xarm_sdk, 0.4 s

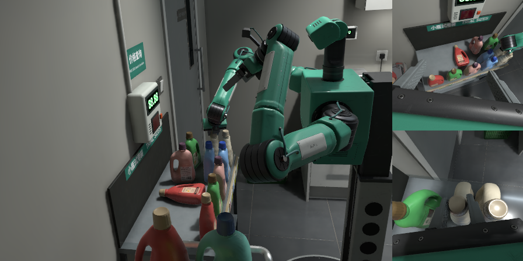R 555 -283 1009, 18 -63 -75, -96 -28 0, 33. L 390 230 1407, 66 -34 -67, -47 -89 -1, 110. Base. Camera 308 1362 1716, 18 -91 -38, -98 -17 -7
right.set_servo_cartesian([554.8, -283.4, 1009.2, 179.9, -41.2, -73.6])
right.set_gripper_position(253)
left.set_servo_cartesian([390.3, 230.1, 1407.1, -179.5, -47.8, -28.1])
left.set_gripper_position(850)
base.move(0.0, 0.0, 0.0)

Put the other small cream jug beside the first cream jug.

right.set_servo_cartesian([554.5, -283.1, 1009.4, 179.8, -41.2, -73.6])
right.set_gripper_position(395)
left.set_servo_cartesian([390.1, 230.3, 1407.1, -179.4, -47.7, -28.2])
base.move(0.1, -0.1, 0.0)
